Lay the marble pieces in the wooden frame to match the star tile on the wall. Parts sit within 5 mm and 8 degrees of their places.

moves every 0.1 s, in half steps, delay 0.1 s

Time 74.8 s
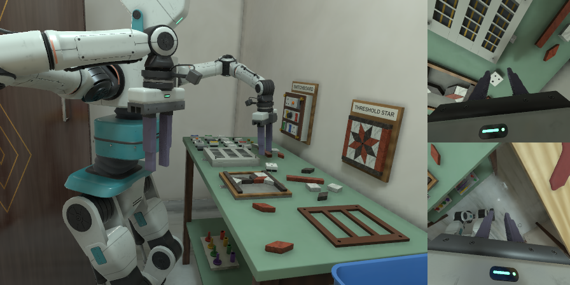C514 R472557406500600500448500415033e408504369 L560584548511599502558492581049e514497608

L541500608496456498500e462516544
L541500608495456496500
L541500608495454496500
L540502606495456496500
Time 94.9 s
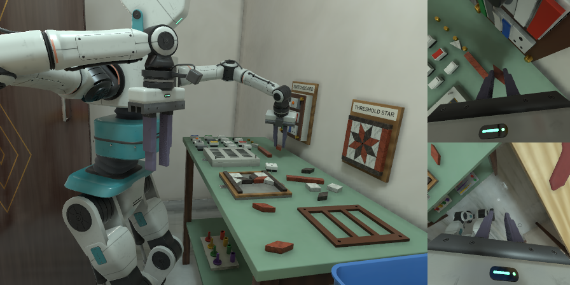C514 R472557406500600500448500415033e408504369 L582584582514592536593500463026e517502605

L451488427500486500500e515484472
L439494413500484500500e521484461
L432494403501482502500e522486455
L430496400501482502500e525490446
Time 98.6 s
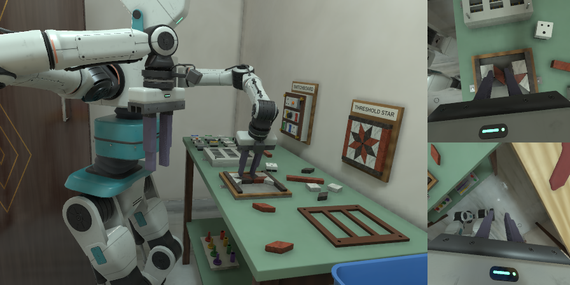C514 R472557406500600500448500415033e408503369 L534592499491592538597500524033e530508544

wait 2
R518510497500492500504 L500492500
R538522495500482500500 L500484503
R562536491500470500500e547468501 L495478518494500499500e503476529
R582548489500462500500e566462503 L491472540492500499500
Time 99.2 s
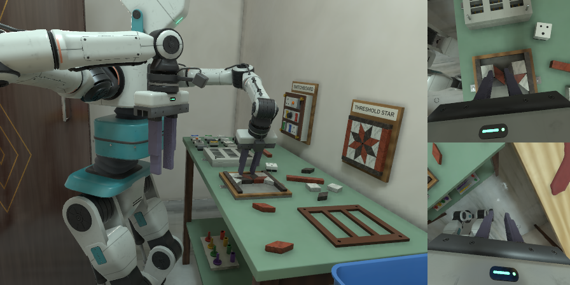C514 R476559406499600500453500412033e411502369 L534590499491592538597500524033e530507544

R598558487499456498500e586466508 L488456570489500498500
R609564485500450497500 L484442592485500496500
R613566484500448497500 L477430611482500495500
R613564484500448497500 L474422620481500497500
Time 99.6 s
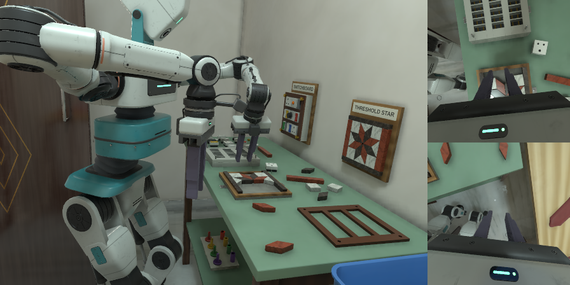C514 R497572403499600500485500401037e430494371 L532581513494595530597499524033e530498566

R613554484500448497500 L473420626479500498500
R613542484499450498500e597514537 L473422626481500497500
R610530486498452497500e590516542 L474434620483500497500
R603522487499454496500e581522543 L477452614483500497500
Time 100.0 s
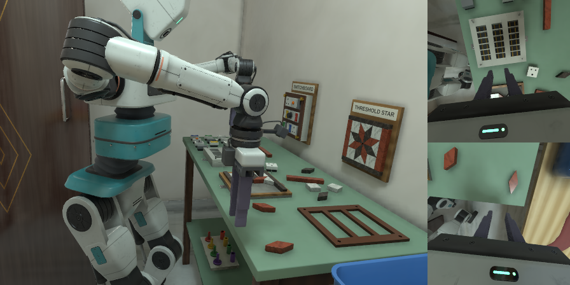C514 R521584399498600500524501403037e453497378 L526563540498599513597499524033e515494606

R584522488500462497500 L480474594487500499500
R563522492500470497500 L483492570490500500500
R540518494499482498500 L490500546
R522510497499490498500 L496500525500500500500
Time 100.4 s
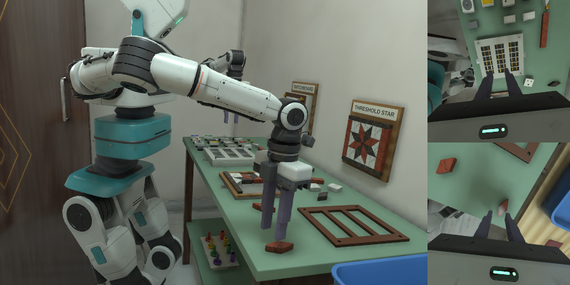C514 R540590397499600500551501414037e468502387 L521557561500600501597500524033e493504628

R510504498 L500500510500500500500
hold
hold
hold
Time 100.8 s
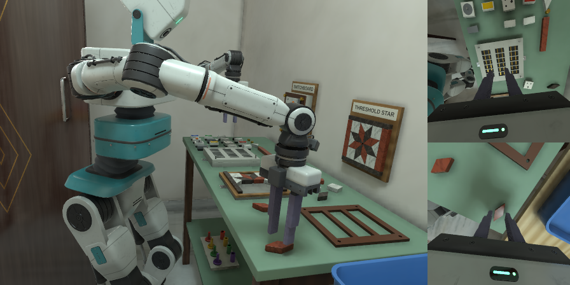C514 R543591396500600500555500417037e471504389 L521557564500600500597500524033e489507630

hold
R502514499
R503528500500502500500
R501526502 L500500500
R500514500500500500463
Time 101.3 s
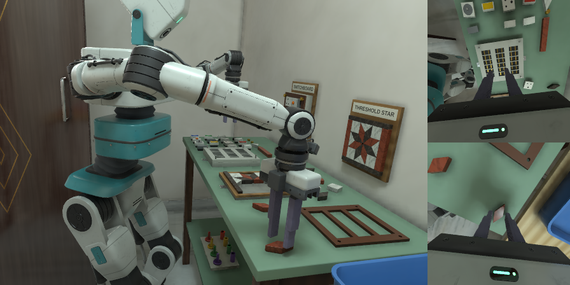C514 R543594396500600500554500416037e471506389 L521557564500600500597500524033e489506630

R500506500
hold
hold
hold
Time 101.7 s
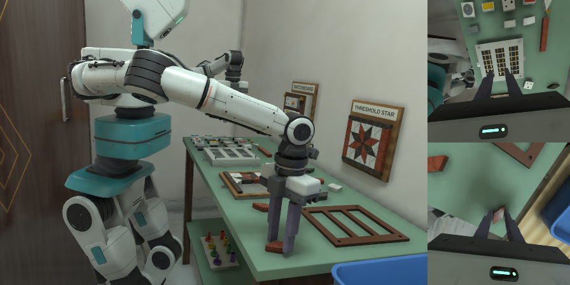C514 R543596396500600500554500416029e472507390 L521557564500600500597500524033e489506630

hold
R500498500
R500488500
R500476500
R500464500
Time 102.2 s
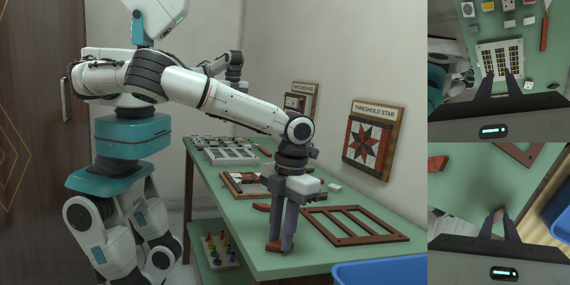C514 R543595396500600500554500416026e472506389 L521557564500600500597500524033e489506630

R500454503
R498450518500498500500
R496454537500494500500
R493470563500490500500
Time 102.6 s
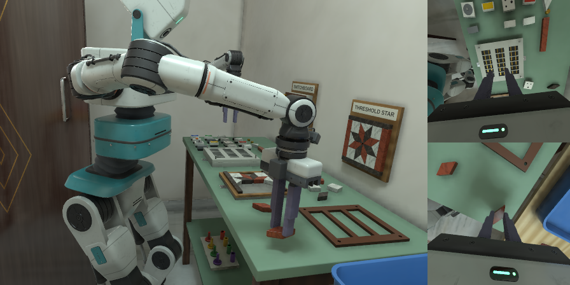C514 R543586398500600500555500416026e470502389 L521557564500600500597500524033e489506630

R490488587500488500500
R489498603500486500500e518482522
R489500613501484502500e523482530
R488500616501482502500
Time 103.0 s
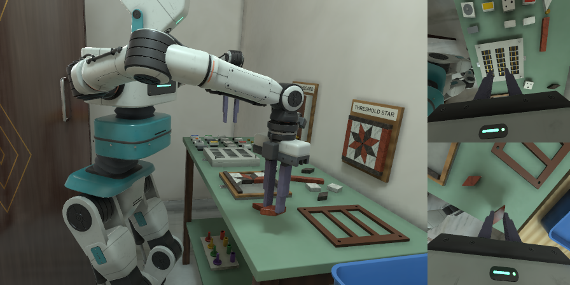C514 R541582416500600499562499422026e472497392 L521557564500600500597500524033e489507630

R488500616500482500500
R488500616502484499500
R488500616503484500500
R486500617501482502500
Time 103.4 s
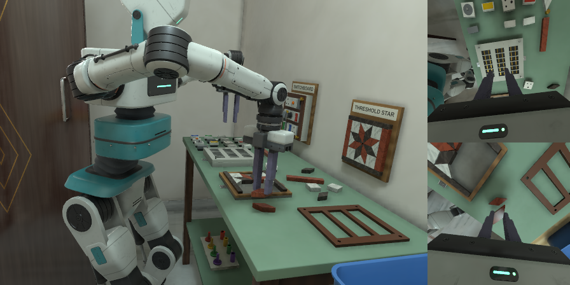C514 R538582442500600499572499431026e479495400 L521557564500600500597500524033e489507630

R486502617500482500500e536494562
R487510611502484499500e535500564
R491520602502486499500e532508563
R492526583502488499500
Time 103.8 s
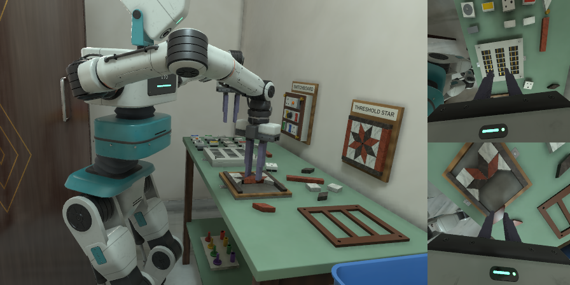C514 R535583468500600499581500441026e487494414 L521557564500600500597500524033e489506630

R493526563500490500500
R496520539500494500500
R498510521
hold
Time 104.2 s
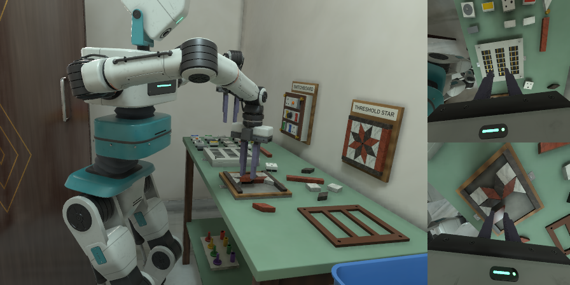C514 R534588482500600499585500447026e492498425 L521557564500600500597500524033e489506630

hold
R500500500
hold
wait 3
R500512500506500508500
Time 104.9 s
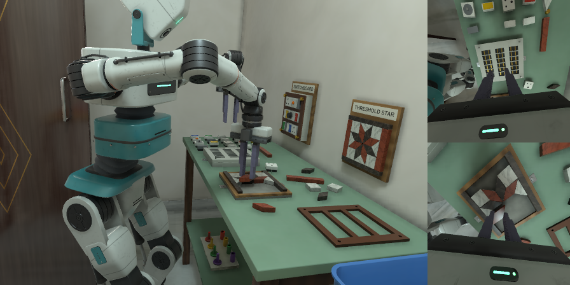C514 R534588483500600500585500447026e492498425 L521557564500600500597500524033e489506630

R498522501510500515500
R500522503511500516500
R499516506510500515500
R499510506507500510500
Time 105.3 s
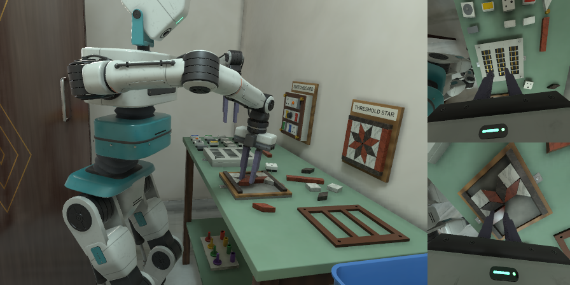C514 R534592484490599507584512448026e493504425 L521557564500600500597500524033e489506630

R500506503503500505510
R500502500501500502507
hold
hold
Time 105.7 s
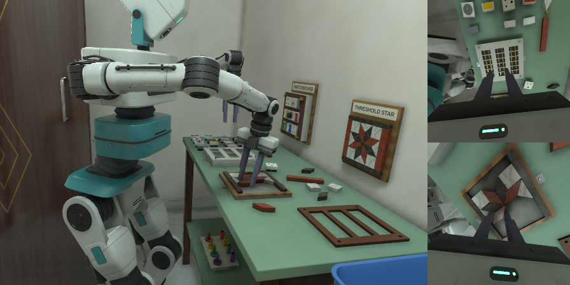C514 R533594484486599509584517448036e493507425 L521557564500600500597500524033e489506630

hold
R495500503
R492500506
R493500505
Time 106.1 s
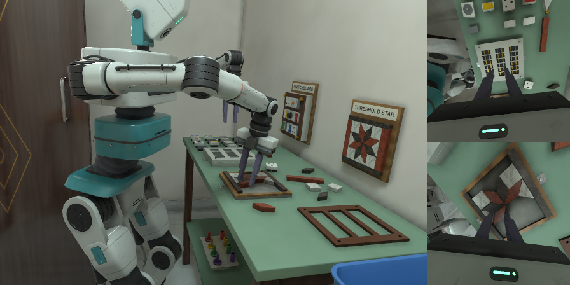C514 R533594485486599509584517448033e493507425 L521557564500600500597500524033e489506630

R498500501
hold
hold
R502490499 L497510519500498500505
R500482497 L494522543
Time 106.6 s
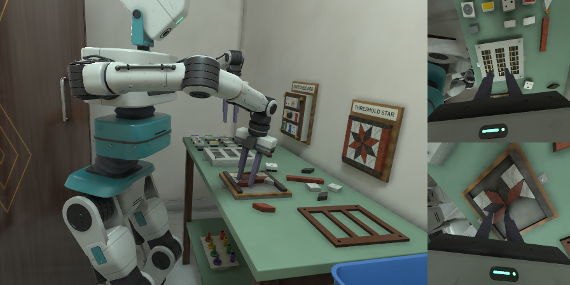C514 R532593485486599509584517448033e493506425 L521557564500600500597500524033e489506630

R491480487 L490536570500496500500
R477480470499500498500 L485546591500492500500
R462472449498500497500 L482556607500492500500e388568525
R447462432498500497500e460456425 L482562620502492499500e378560514
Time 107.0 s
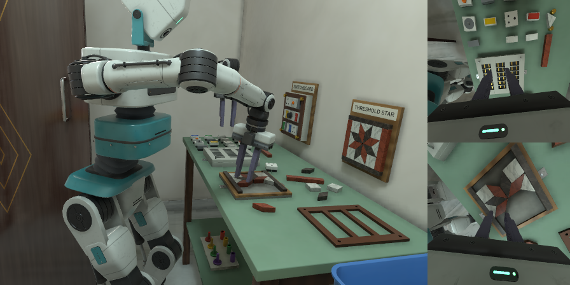C514 R529589480487599509584515448033e491503421 L518566581500600499596500529038e474516636

R437456420496500498500 L481564623502492499500e377530505
R431452412496500498500 L482560625503490500500e394506498
R427452407496500498500 L482552627503490500500
R429450406496500498500 L483540626502492499500
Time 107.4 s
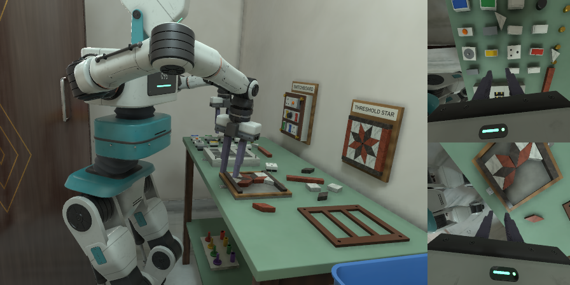C514 R515579462491599506584511448033e480493402 L514580609499600499594501535038e448524638

R427450407496500498500 L484528621502492499500e449508489
R427450407496498498500 L485520611502492499500e467508491
R427450407496498498500 L488520591502494499500e479502495
R427450407496500498500 L492522569504494499500e488504496
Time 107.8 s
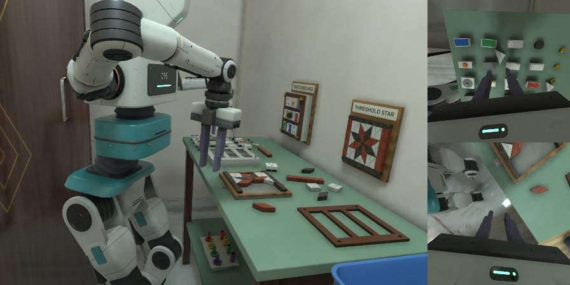C514 R499568441495600504585507448033e458488384 L509586634500600499591501541038e435525635

R427450407496500498500 L497518544
R427454407496500498500 L500510524502498499500
R433472411496500498500 L500504510
R436492415496500498500
